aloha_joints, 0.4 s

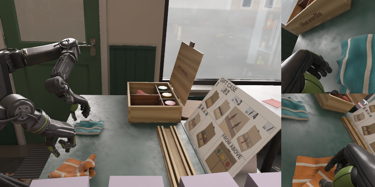R joints 95 77 -89 122 90 -57 6, 421 -254 902, 0 1 -100, 77 64 0, 8, tips 15 30 124, 16 63 125, 6 44 74, -10 40 66, -22 39 60. L joints 103 20 -112 119 70 -100 133, 408 109 828, -7 11 -99, -80 -60 -1, 38, tips 15 -20 124, 21 -74 126, 4 -74 126, -12 -74 122, -27 -76 110. Torso joints 310. Base. Camera 614 -832 1347, 9 92 -38, 100 -8 4
[1.792, 0.354, -1.954, 2.082, 1.219, -1.751, 2.314, 0.40, 0.015, -0.020, 0.124, 0.021, -0.074, 0.126, 0.004, -0.074, 0.126, -0.012, -0.074, 0.122, -0.027, -0.076, 0.110, 1.654, 1.351, -1.555, 2.134, 1.572, -0.996, 0.113, 0.09, 0.015, 0.030, 0.124, 0.016, 0.063, 0.125, 0.006, 0.044, 0.074, -0.010, 0.040, 0.066, -0.022, 0.039, 0.060, 0.310, 0.000, 0.000, 0.000]

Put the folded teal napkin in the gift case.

[1.832, 0.399, -1.934, 2.126, 1.209, -1.732, 2.240, 0.42, 0.015, -0.020, 0.124, 0.021, -0.074, 0.126, 0.004, -0.074, 0.126, -0.012, -0.074, 0.122, -0.027, -0.076, 0.110, 1.653, 1.351, -1.556, 2.134, 1.572, -0.996, 0.113, 0.09, 0.016, 0.030, 0.124, 0.015, 0.063, 0.125, 0.006, 0.043, 0.074, -0.010, 0.040, 0.066, -0.022, 0.039, 0.060, 0.310, 0.000, 0.000, 0.000]
